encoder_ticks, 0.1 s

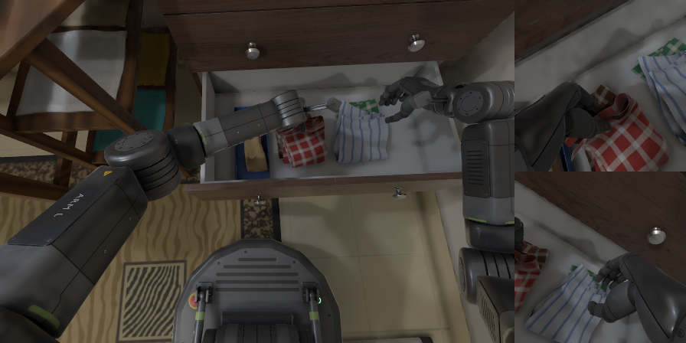R joints 36 35 0 99 42 -72 5, 595 -352 488, -4 16 -99, 100 6 -3, 35, tips 15 22 125, 21 72 125, 4 72 125, -13 72 122, -28 75 110. L joints 77 -3 -83 57 32 -52 77, 604 -146 383, -20 -28 -94, -98 3 20, 0, tips 16 -35 127, 22 -50 125, 4 -49 127, -12 -47 121, -28 -90 109. Torso joints 37. Base. Head 0 49. Camera 285 -16 1034, 26 1 -97, 0 -100 -2
2462,2442,2051,3176,2527,1231,2101,35,15,22,125,21,72,125,4,72,125,-13,72,122,-28,75,110,2923,2013,1102,2698,2414,1458,2923,0,16,-35,127,22,-50,125,4,-49,127,-12,-47,121,-28,-90,109,37,0,0,2048,2048,2603

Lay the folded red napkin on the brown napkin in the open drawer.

2462,2442,2051,3176,2527,1232,2101,35,15,22,125,21,71,126,4,72,125,-13,73,122,-28,75,110,2922,1990,1111,2625,2442,1499,2880,0,17,-60,118,20,-39,121,5,-43,123,-12,-47,121,-28,-91,109,37,0,0,2048,2048,2602
